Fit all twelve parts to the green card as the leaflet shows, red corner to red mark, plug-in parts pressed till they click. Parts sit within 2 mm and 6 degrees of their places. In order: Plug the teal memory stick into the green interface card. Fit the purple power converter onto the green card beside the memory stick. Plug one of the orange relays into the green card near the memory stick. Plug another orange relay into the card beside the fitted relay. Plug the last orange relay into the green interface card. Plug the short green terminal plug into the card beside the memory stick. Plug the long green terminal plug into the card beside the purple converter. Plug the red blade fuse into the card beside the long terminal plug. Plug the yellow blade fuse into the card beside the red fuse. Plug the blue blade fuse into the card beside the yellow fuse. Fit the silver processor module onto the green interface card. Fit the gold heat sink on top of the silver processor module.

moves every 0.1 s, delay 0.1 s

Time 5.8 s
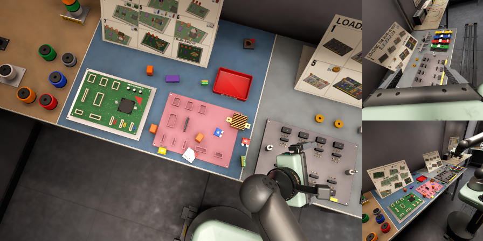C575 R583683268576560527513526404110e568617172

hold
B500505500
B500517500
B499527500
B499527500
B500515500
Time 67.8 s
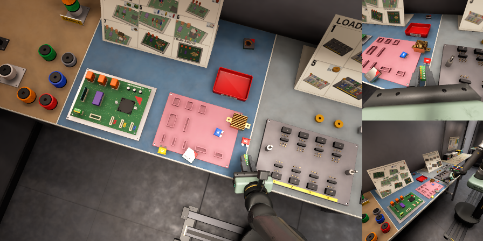C575 R553747283498561579600500503013e576632198

B499542500
B499551500
B499556500
B499556500
R500500499 B499551500
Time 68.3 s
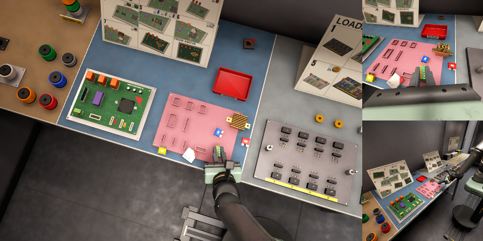C575 R528747291498561579600499503013e554632205

B499543500
B499532500
B499518500
R501499499500500501500
hold
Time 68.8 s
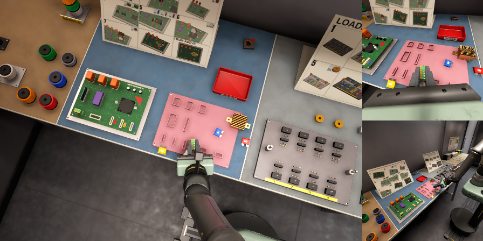C575 R511747296498561579600499503013e533632211

hold
hold
hold
hold
R488492503496494499500
R476485506493487498500
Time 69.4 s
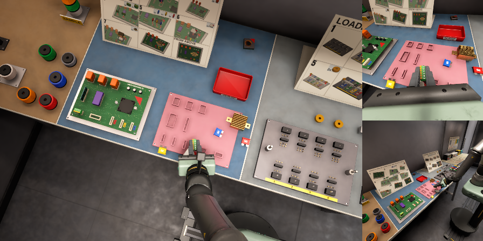C575 R512747296497561579600500503013e534632211

R467488509492485497500
R459495512493485497500
R455499513494484498500
R455499512495483499500
R455500512495484500500
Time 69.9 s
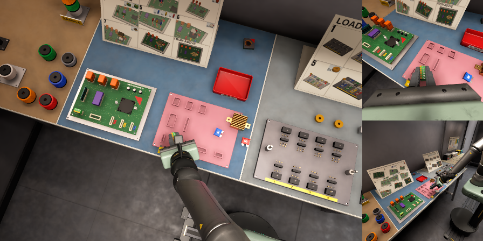C575 R492743301481572567595497530013e534632212

R455500512496484500500
R455500512497483500500
R455500513498483501500
R455499513499483502500
R455499513500483502500
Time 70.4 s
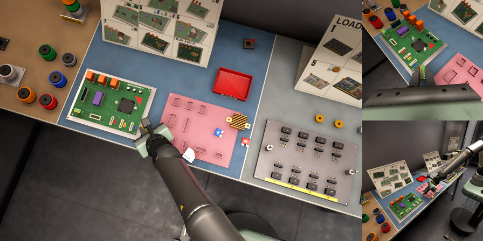C575 R467743308462576553581500559013e528639220

R455499513501483503500e504518535
R455499512501483504500e505520537
R456498514502483505500e502523534
R455499512503484506500
R456501513503485506500
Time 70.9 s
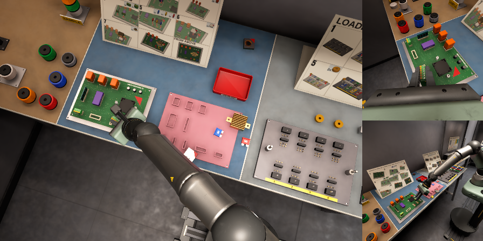C575 R442742315443573538557502582013e527651236

R458503513504485507500
R466509509505485508500
R478513506505486508500
R489513504503492505500
R497512502501498502500
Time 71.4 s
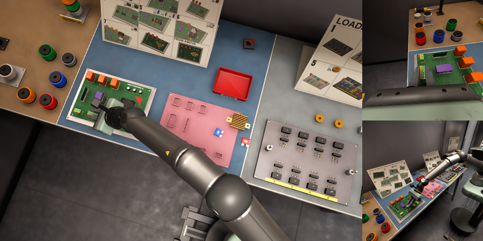C575 R422746320426563524531500595013e527669252

R500508500
hold
hold
hold
hold
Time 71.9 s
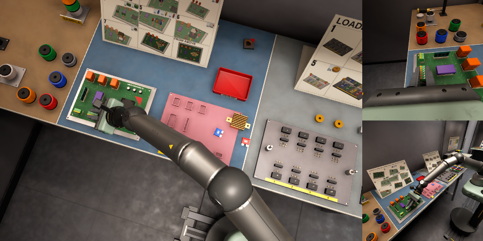C575 R422749321424561523529500596013e528672255

R500502499
R500503499
R500505500
R500505500
R500507500
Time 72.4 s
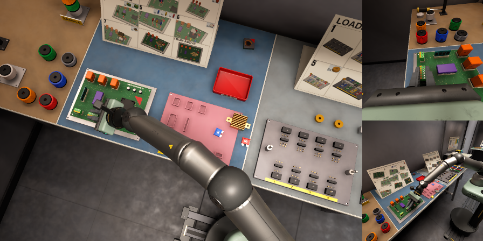C575 R422751320424561524529500596013e528673256

R500510500
R500514500
R500518500
R500519500
hold
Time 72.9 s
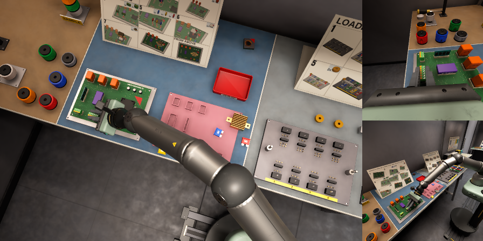C575 R422751320423559524529499596013e529674258

hold
R499513500
R499506500
R499500500
R499495500
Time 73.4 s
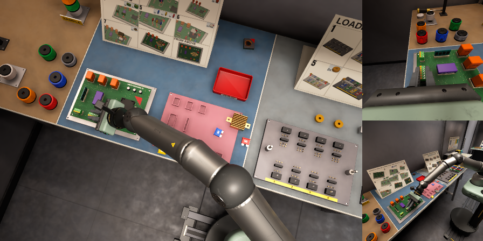C575 R422751320424560523529500596013e529674257

R499494500
hold
R500500500
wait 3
R500501500
R500503500500499500500
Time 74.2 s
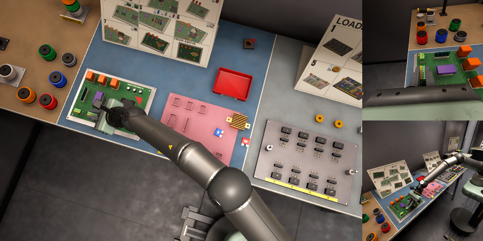C575 R421749320424561523529500596013e528672255

R500505500
R500506500
R500507500
R500510500
R500514500
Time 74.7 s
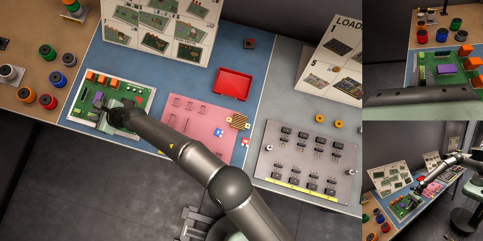C575 R421751320424560523529499596013e528674256

R500519500
hold
hold
R499519500
hold
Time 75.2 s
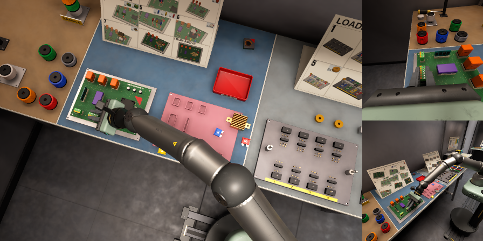C575 R422751320423559523529499596013e530674258

R499518500
R499513500
R500507500
R500500500
R500495500
R500494500
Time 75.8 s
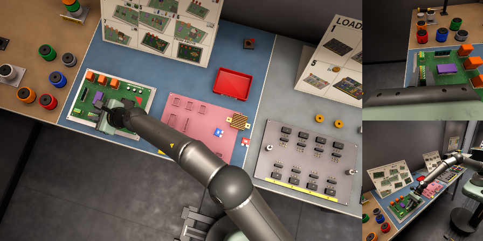C575 R422751320424561523528500596013e528673256

hold
R500500500
hold
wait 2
R500502500
R500503499500501500500
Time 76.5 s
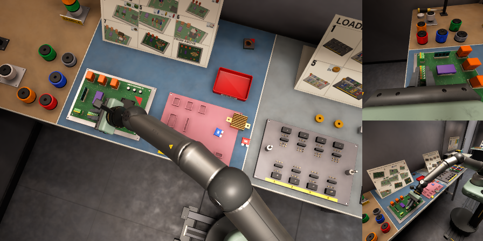C575 R422749320424561523529500596013e528672255

R500504500
R500505500
R500508500
R500510500
R500514500
